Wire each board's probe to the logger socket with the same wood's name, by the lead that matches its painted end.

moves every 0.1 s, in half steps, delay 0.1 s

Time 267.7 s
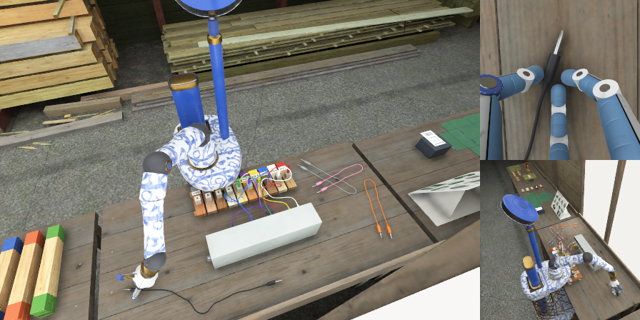C550 R389769312452587487518524595016t500472646i512504648m493502644e423662381

R502496499t500504500m493504504
R515482500497508495500t500503500m493504504
R534466500493520489500t500502500
R563464498487534481500t500502501i501502500m497502501
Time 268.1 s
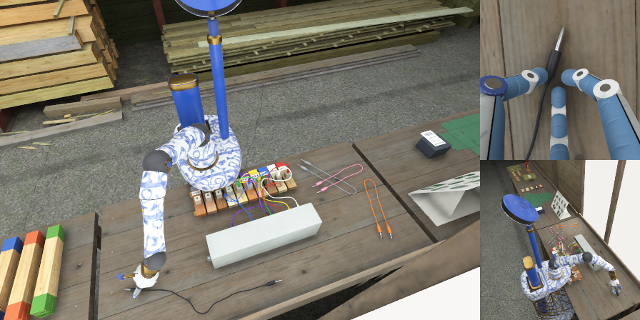C550 R392766312454588488523526594018t500476646i512504648m487505647e423661382

R593472497485548474500t500503500i504505499m496503499
R607480497485554474500t500504500i506506499m497504499
R612488496487554475500
R608490495487556473500i503503499
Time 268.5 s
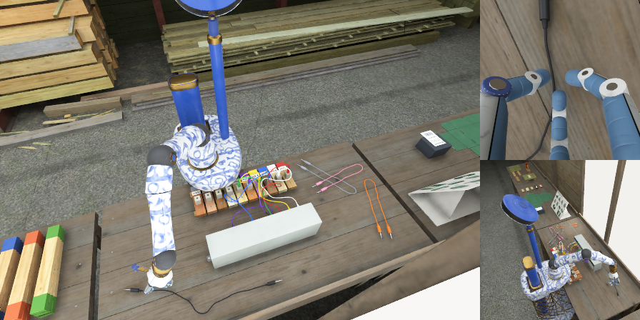C550 R413761311466594491559528576022t500479646i516508647m484509647e428656383

R604492496490560472500
R595492497494562473500
R587494497495562474500
R578494498498562472500
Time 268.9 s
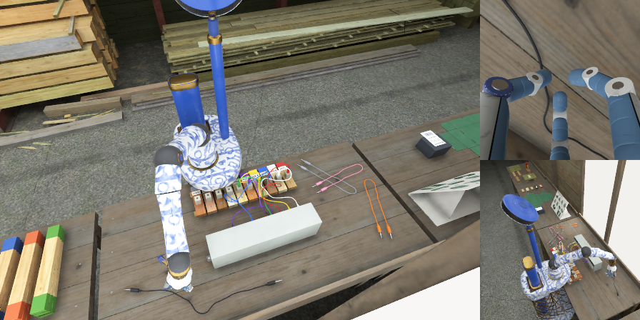C550 R435760311483598496590517539024t500480646i518510646m483510647e434656382

R571494499502564473500
R570494496503564476500
R570496498507564477500
R570496498511564478500
